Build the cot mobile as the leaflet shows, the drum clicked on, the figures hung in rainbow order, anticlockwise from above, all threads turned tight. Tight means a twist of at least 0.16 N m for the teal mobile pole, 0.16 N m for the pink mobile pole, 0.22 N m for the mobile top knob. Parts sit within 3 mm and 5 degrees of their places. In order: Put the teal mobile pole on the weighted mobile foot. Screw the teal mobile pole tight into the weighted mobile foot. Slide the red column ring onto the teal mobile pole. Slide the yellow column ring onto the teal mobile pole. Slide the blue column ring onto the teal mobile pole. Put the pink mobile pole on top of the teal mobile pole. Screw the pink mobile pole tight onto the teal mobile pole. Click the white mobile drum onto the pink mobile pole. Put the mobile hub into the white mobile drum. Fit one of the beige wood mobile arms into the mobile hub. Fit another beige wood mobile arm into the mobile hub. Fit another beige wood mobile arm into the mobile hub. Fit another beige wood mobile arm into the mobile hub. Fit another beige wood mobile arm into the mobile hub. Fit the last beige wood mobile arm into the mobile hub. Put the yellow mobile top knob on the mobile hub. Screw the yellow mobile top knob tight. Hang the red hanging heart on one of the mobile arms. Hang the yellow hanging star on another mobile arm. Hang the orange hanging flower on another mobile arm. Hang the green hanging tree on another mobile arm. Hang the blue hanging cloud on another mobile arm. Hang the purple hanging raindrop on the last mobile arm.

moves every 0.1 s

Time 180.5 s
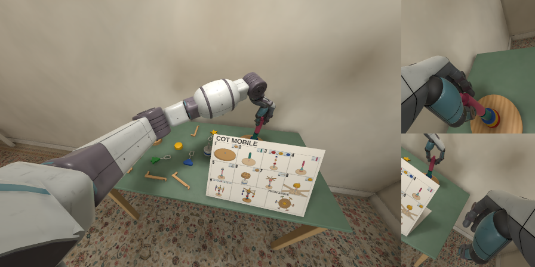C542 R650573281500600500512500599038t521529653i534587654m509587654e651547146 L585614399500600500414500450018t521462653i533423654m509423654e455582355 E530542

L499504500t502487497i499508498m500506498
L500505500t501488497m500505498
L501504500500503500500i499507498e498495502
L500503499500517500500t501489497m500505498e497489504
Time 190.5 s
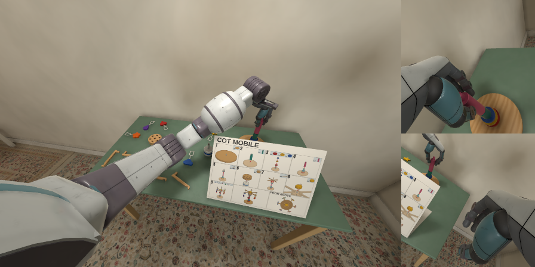C542 R650573281500600500512500599038t521529653i534587654m509587654e651547146 L585616399499600500417499444020t522461652i534421654m509421653e469605341 E530542

L499501501499551500500t501492498i499505499m500503499
L500501501499550500500t500491498m500504499
L500502502499550500500i499506499
L500502501499551500500
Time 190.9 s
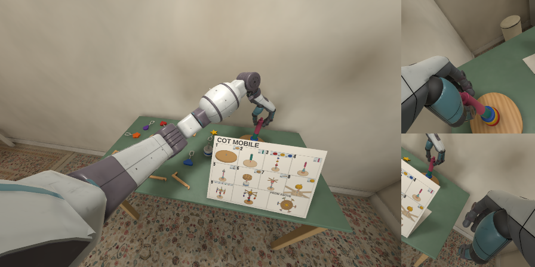C542 R650573281500600500512500599038t521529653i534587654m509587654e651547146 L585616400499600501401499510019t522461652i534421654m509421654e472595346 E530542

L501502501499552500500
L502502500499550500500t500496499i499503499m500502499e545447510
L501502501499545501500t501500500i500499500m500501500
L500501502500540501500t501500500m500499500
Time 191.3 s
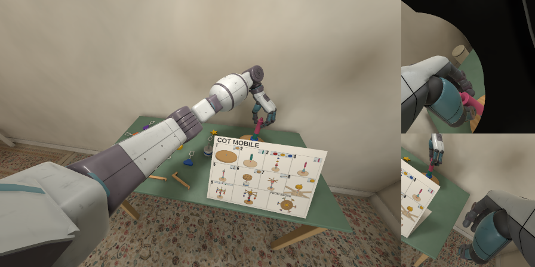C542 R650573281500600499512500599038t521529653i534587654m509587654e651548146 L585616400501600500429500571020t522461652i534421655m509421654e489577349 E530542

L501501500500518501500t500501500i500499500m500499500e525473499
L500499500500488501500i500499500m500498500
L497500500500467501500t499500500i500498500
L497500499500457500500t500503500i500496500m500497500e449548501
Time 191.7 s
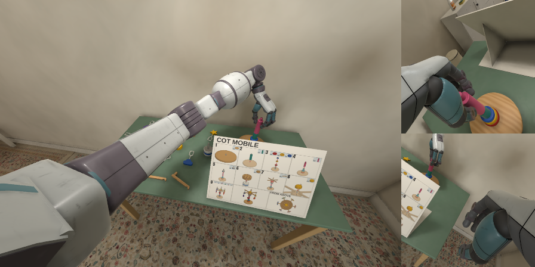C542 R650573281500600500512500599038t521529653i534587654m509587654e651547146 L585616400499600500427499569024t522463653i534419655m509419654e487576350 E530542

L499500498500451499500e452552494
L501500498500448498500m500498500e464556485
L501499499500448498500i499501500m500499501e473549482
L501499499500449499500t500496501i499505500m500503501
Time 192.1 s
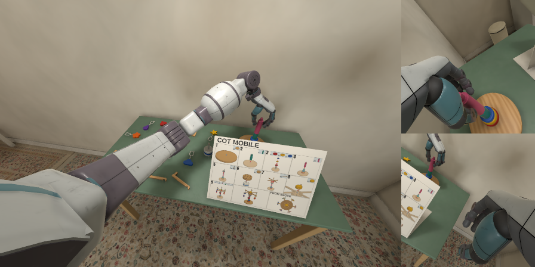C542 R650573281500600500512500599038t521529653i534587654m509587654e651547146 L585617400499600500400499507030t522466653i534416655m509416654e472596346 E530542

L500499500501449499500i500505500
L501499499501449499500i500505500m500505500
L501499499501449499500t500498499i500501499m500501499
L502499499501455499500t500495498i499503499m500502499
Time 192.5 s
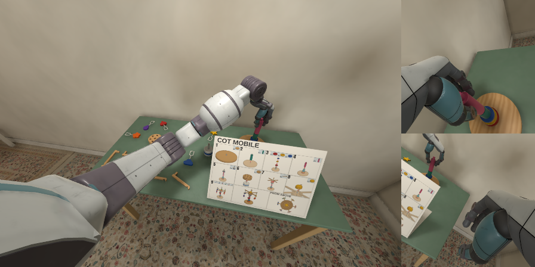C542 R650573281500600500512500599038t521529653i534587654m509587654e652547146 L585616399499600499420499441022t522463654i534420655m509420655e469605341 E530542

L501499500501473499500t501491497i499505498m500504498
L500499500501490500500t501490497
Lt501492498m500505498
Lt501494499i500503500m500503499
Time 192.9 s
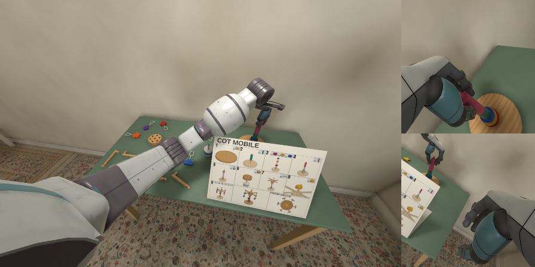C542 R650573281500600500512500599038t521529653i534587654m509587654e651547146 L585616399500600499436500423020t522461653i534421654m509420654e471608339 E530542

L500499500501501500500
L500499500500517500500
L499500501500538501500t500493498i499504499m500504499
L499499502500550500500
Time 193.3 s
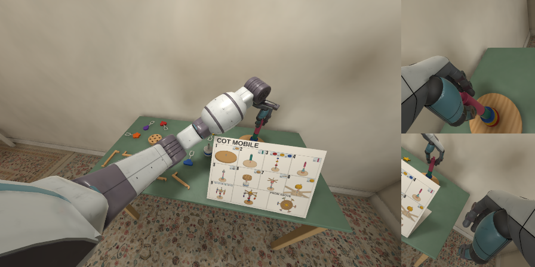C542 R650573281500600500512500599038t521529653i534587654m509587654e651547146 L585616399499600500419499441020t522461653i534422655m509421654e469606341 E530542

L499500502500551500500t500491498i499505499m500505499
L499500502499550500500t500490497
L500500502499550500500i499506498m500505498
L500500502499551500500
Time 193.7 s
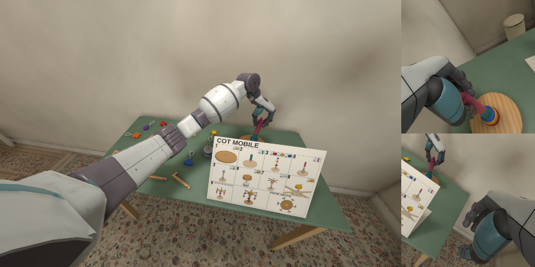C542 R650573281500600500512500599038t521529653i534587654m509587654e651547146 L585616400499600501400499507019t523461653i534422655m509421654e471596346 E530542

L500500502499552500500
L501500501499551500500t500494498i499503499m500503499e545449509
L501500501499546501500t500499500i500501500m500501500e545443507
L501500501499542501500t500501500i500499500m500499500
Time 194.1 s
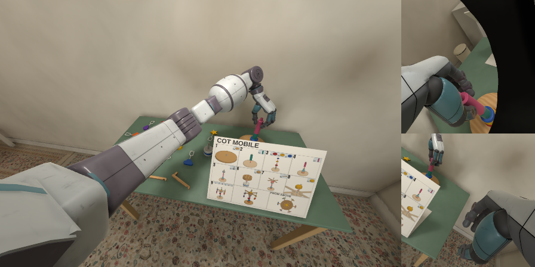C542 R650573281500600499512500599038t521529653i534587654m509587654e651548146 L585616400501600500427500569020t523461653i534422654m509421654e487578349 E530542

L500500501500523501500
L500500500500494501500t500501500i500499500m500499500
L498500500500471501500m500498500
L497499499499458500500t500504500i500496500m500496500
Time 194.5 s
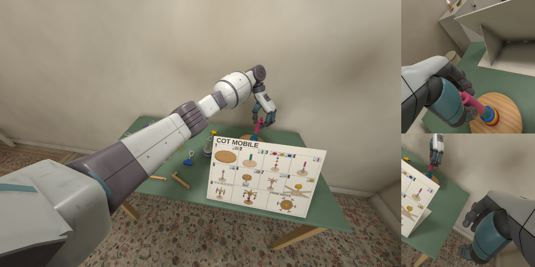C542 R650573281500600500512500599038t521529653i534587654m509587654e651547146 L585616400499600500429499571023t523463653i534420655m509419654e488576350 E530542

L498499499500452499500t499506500i500494500m500495500e448548498
L500500498500449499500i499494500e461555487
L501500498500449499500i500498500e472552482
L501500498500449499500t499496500i500505500m500503500
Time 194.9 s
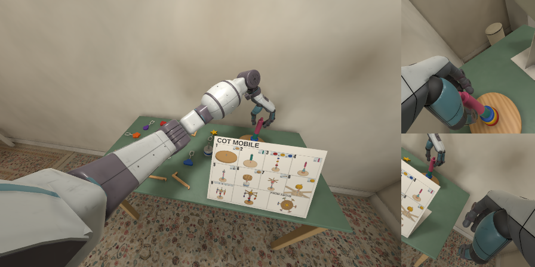C542 R650572281500600500512500599038t521529653i534587654m509587654e651547146 L585616400499600499401499510034t522469653i534413655m509415654e473595346 E530542

L500499499501449499500m500504500
L500499499501449499500i500506500m500504500
L502500498501449499500t500497500i500505500m500504500
L503500498501453499500t500497500i500501499m500504500
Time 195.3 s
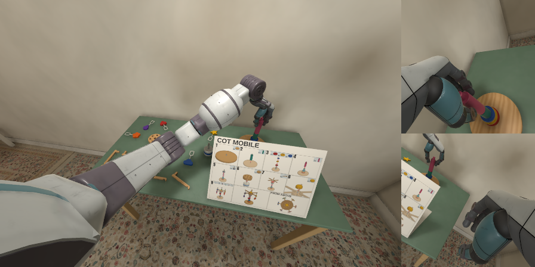C542 R650572281500600500512500599038t521529653i534587654m509587654e652547146 L585616399500600499418499443024t521464653i534419655m509419654e469605341 E530542

L502500499501470499500t500501500i499502499m500499500
L500500500501487500500t500498499i499502499m500501499
Lt501493498i499505499m500503498
L500500500t501492498
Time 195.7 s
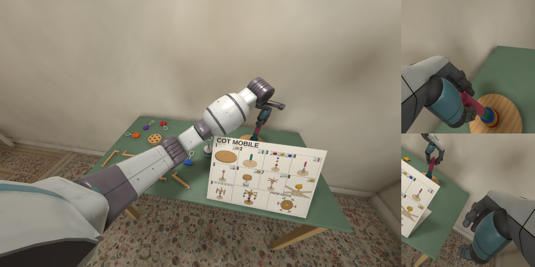C542 R650572281500600500512500599038t521529653i534587654m509587654e651547146 L585616399501600500436500423021t522463652i533421654m509420654e471607339 E530542

Lt500495499i500503500m500502500
L500500500500514501500i500504499
L499500500500534501500t500495499m499502500
L498500502500548500500t501494499i499504499m499503499
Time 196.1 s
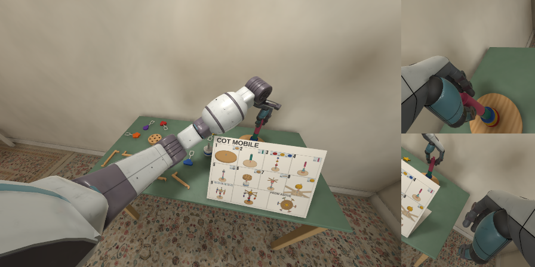C542 R650572281500600500512500599038t521529653i534587654m509587654e651547146 L585616399499600500422499438020t522462652i534423654m509420654e469606341 E530542

L498500502500552499500t501493498i499504499m500504498
L499500502499551499500t500492498i499505499m500505498
L500501502499550500500
L500500502499550500500i499506499m500504499
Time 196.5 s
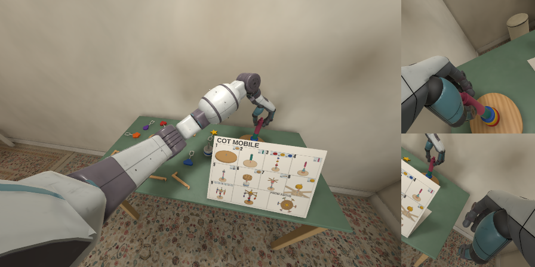C542 R650572281500600500512500599038t521529653i534587654m509587654e651547146 L585616400500600501400500504019t523461652i534422654m509421654e471597346 E530542

L500500502499552500500
L500501501499552500500t499495499i499504499m500503499e544450509
L501501501499548501500t500499500i500501500m500501500e546442507
L501501502500543501500t500501500i500499500m500499500
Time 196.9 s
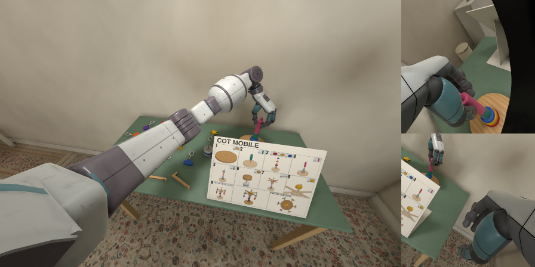C542 R650572281500600500512500599038t521529653i534587654m509587654e651548146 L585616400501600500426500567019t523462653i534423655m509421654e487579349 E530542

L500500502500527501500
L500500500500497501500t500501500i500499500m500499500
L499500500500472501500t500501500m500498500
L497500499500458500500t500503500i500497500m500496500
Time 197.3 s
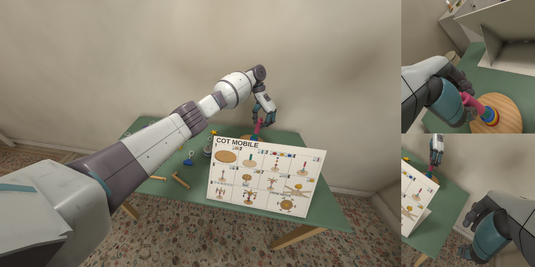C542 R650573281500600500512500599038t521529653i534587654m509587654e651547146 L585616400499600501430499571023t523464653i534420655m509420654e488576350 E530542

L498499499500451499500i500496499m500497500
L500500498500448499500e460554487
L501500498500449498500e473552481
L501500498500449498500t499497500i499499500m500502500
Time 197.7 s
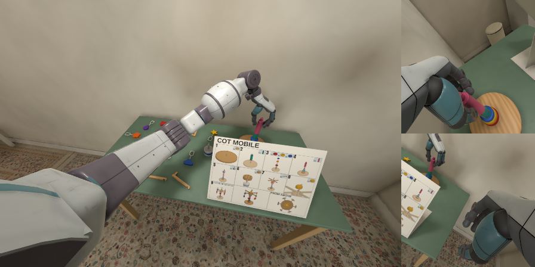C542 R650573281500600500512500599038t521529653i534587654m509587654e651547146 L585616400499600500401499510029t523466653i534416654m509417654e473595346 E530542

L500499500501449499500t499496501i500498501m500504501
L500499499501449499500
L501500498501449499500t499497500i500499500m500504500
L502500498501453499500t500496499i500504499m500502499
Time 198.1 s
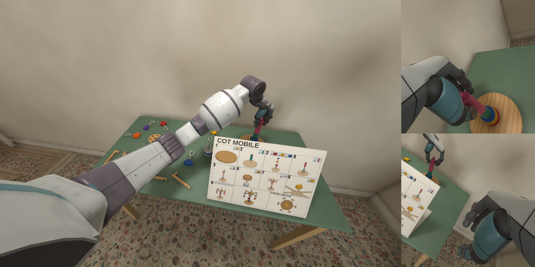C542 R650573281500600500512500599038t521529653i534587654m509587654e652547146 L585616399499600499418499443025t522463654i534414655m509420655e469605341 E530542

L503499499501470499500t500493498i499506499m500504498
L502500500501488500500t501489497i499508499m500505498
Lt502489497
Lt502489497
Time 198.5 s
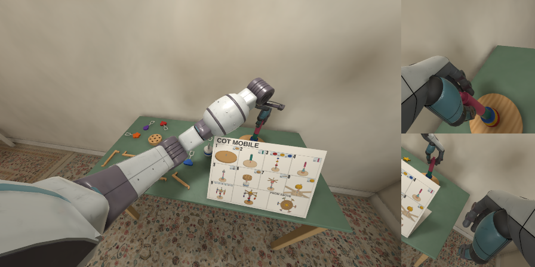C542 R650573281500600500512500599038t521529653i534587654m509587654e651547146 L585616399500600500436500423020t521461653i533420654m509422654e471607339 E530542

hold
L501500500500513500500
L500500500500534501500
L499500501500548500500
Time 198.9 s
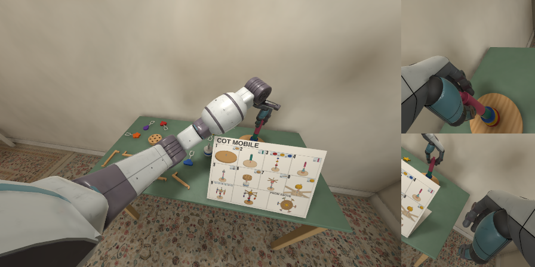C542 R650573281500600500512500599038t521529653i534587654m509587654e651547146 L585616399499600500422499438019t521461653i533420654m509422654e469606341 E530542

L499500501499551500500
L500500501499551500500
L500500501499551500500
L500500501499551500500
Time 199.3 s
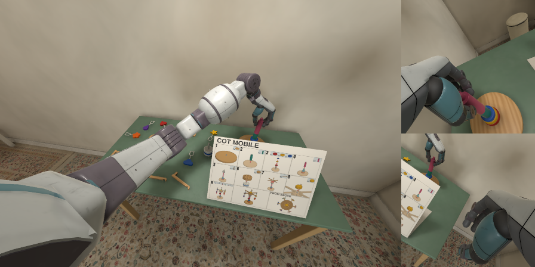C542 R650573281500600500512500599038t521529653i534587654m509587654e651547146 L585616400499600501400499504019t522460653i533419654m509422654e471597346 E530542

L501500501499551500500
L501501500499551500500t500493498i500503499m500503499e545452508
L501501500499547501500t500498500i500501500m500501500e544444507
L501500501500542501500t500501500i500499500m500499500
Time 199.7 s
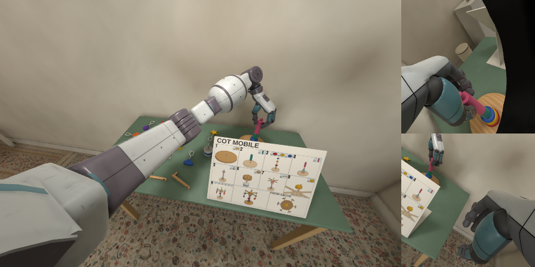C542 R650573281500600499512501599038t521529653i534587654m509587654e651547146 L585616400501600500426501567020t522461653i534420654m509422654e487579349 E530542

L500500501500528501500
L500500500500499501500t500501500i500499500m500499500
L498500500501474501500i500498500m500499500
L497501500500459500500t500502499i500496500m500496500
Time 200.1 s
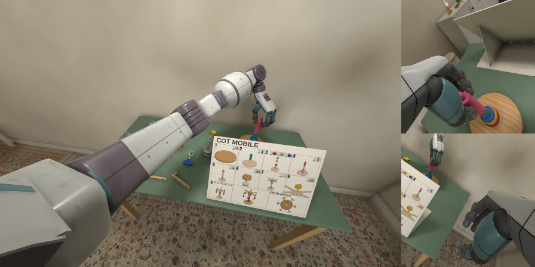C542 R650573281500600500512500599038t521529653i534587654m509587654e651547146 L585616401499600500431500573024t522463653i534418654m509420654e489575349 E530542

L498500499500453499500t500503500m500496500
L500500498500449499500t500503500m500496500e458553489
L500499498500448499500t500502500i500501500m500498500e470553482
L501499498500448499500t499498500m500502500
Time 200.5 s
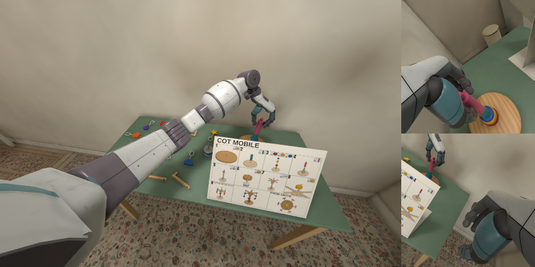C542 R650573281500600500512500599038t521529653i534587654m509587654e651547146 L585617400499600499401499514030t522466653i534415654m509415654e474595346 E530542

L500499499501449499500t499496500i500504500m500504500
L500499499502449499500i500504500m500504500
L500499499502449499500t500497500i500504500m500504500
L502498499501450499500i500501500m500504500
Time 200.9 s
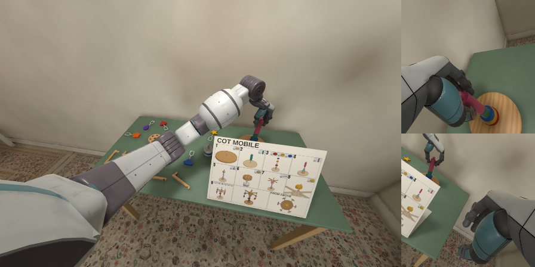C542 R650573281500600500512500599038t521529653i534587654m509587654e652547146 L585617399499600499416498446023t521462653i534419654m509420654e469605341 E530542

L502498499501465499500m500501500
L501499499502484499500t501494498i499503499m500502498
L500499500t501490497i499504499m500504498
Lt501492498i500503499m500503499
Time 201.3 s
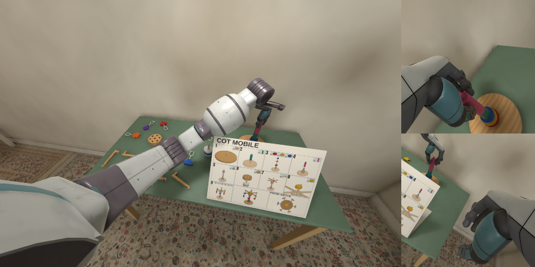C542 R650573281500600500512500599038t521529653i534587654m509587654e651547146 L585616399500600500436500423020t521461652i533420654m509421654e471608339 E530542

Lt501494499
L500499500500510500500
L500500501500530501500
L499500502500546501500m500503499
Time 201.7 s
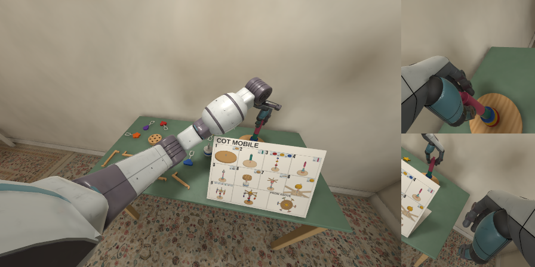C542 R650573281500600500512500599038t521529653i534587654m509587654e651547146 L585616399499600500424500435020t521461653i534420654m509421654e469606340 E530542

L498500502500551500500
L499500502499551499500t500491498i499504500m500504499
L500500502499550499500t500491497i499505499
L500500502499550500500
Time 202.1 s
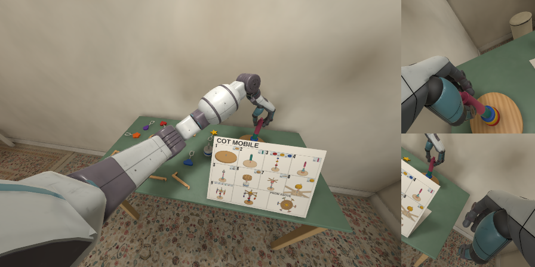C542 R650573281500600500512500599038t521529653i534587654m509587654e651547146 L585616400500600501400500501019t522460653i534420654m509421654e470597346 E530542

L500500502499551501500
L501500501499552501500t500493498i499504499
L501500501499548501500t500497500i500502500m500501500e546445508
L501500501499543501500t500501500i500500501m500499500
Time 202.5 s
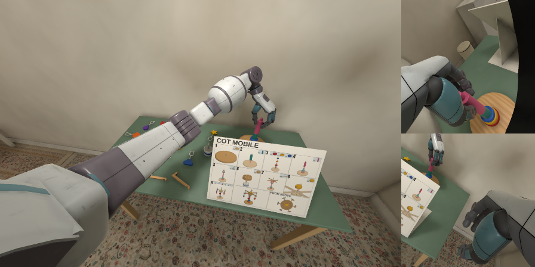C542 R650573281500600499512500599038t521529653i534587654m509587654e651547146 L585616400501600500424500565020t522461653i534420654m509422654e486580349 E530542

L500500502500533501500i500499500
L500501500500506501500t500501500i500500499m500499500
L498500499500478501500t500501500i500499499m500499500e469523507
L496501500500461501500t500502500i500497500m500497500
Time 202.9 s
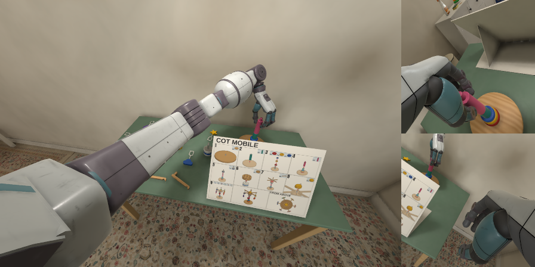C542 R650573281500600500512500599038t521529653i534587654m509587654e651547146 L585616401500600500433500574023t522463653i534418654m509420654e490574349 E530542

L497499499500454500500t500504500i500495500m500496500e447547500
L499500497500450499500t500503500e457555490
L501500497500448498500m500498500e467555483
L501500498500449498500t499499500i500501500m500502500
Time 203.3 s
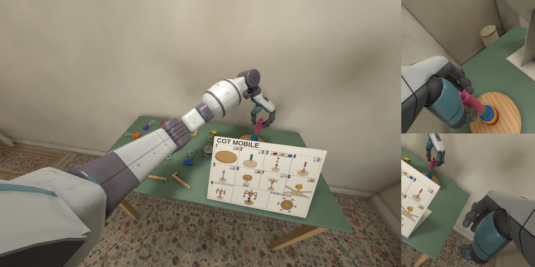C542 R650573281500600500512500599038t521529653i534587654m509587654e651547146 L585616400499600500402499517031t522466653i534414654m509416654e474594347 E530542

L500500499500449499500t499496500i500505500m500505500
L499500499500449499500i500508500e487527487
L501500498501449499500i500504500m500505500
L502500497501449499500t500502500i500499500m501500500
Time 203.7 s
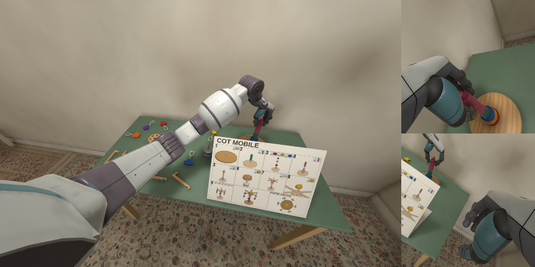C542 R650572281500600500512500599038t521529653i534587654m509587654e652547146 L585616400500600499414499450022t521462653i534419654m509420655e469605341 E530542

L502499498501462500500t500498500i499500500m500501499
L501500499501481500500t501493498i499502499m500503498
Lt501490498i499505499m500506498
L500500500501499500500t501492498i500503499
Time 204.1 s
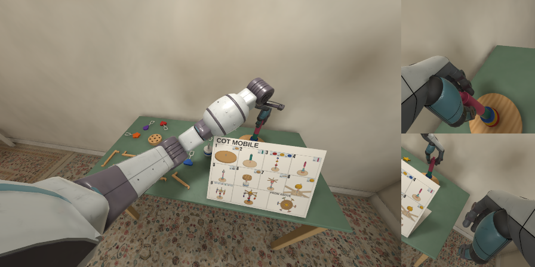C542 R650573281500600500512500599038t521529653i534587654m509587654e651547146 L585616399500600500436500424021t521461653i533420654m509421654e471608339 E530542

Lt501495499i500502500m500504499
hold
L500500500500506500500
L500500500500525501500t500493499i500502500
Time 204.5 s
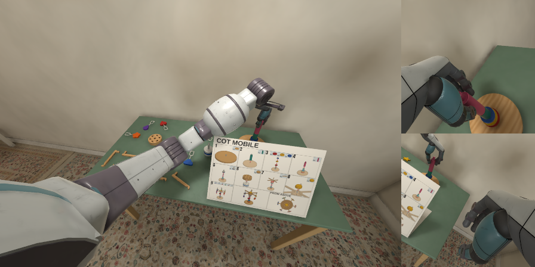C542 R650573281500600500512500599038t521529653i534587654m509587654e651547146 L585616399500600500434500425020t522461653i534420654m509421654e471608339 E530542

L499500501500544501500
L498500502499551500500
L499500502499551499500t500492498i499504499m500505499
L500500502499550499500t500492497m500506498
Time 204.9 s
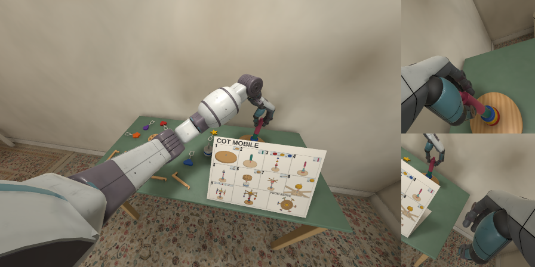C542 R650572281500600500512500599038t521529653i534587654m509587654e652547146 L585616400499600501402499480020t522460653i534420655m509421654e469601344 E530542

L500500502499550500500t500491497i499505498
L500501502499551501500
L500501501499552501500t499492498i499504499
L501500501499549501500t500497499i500502500m500502499e544444508
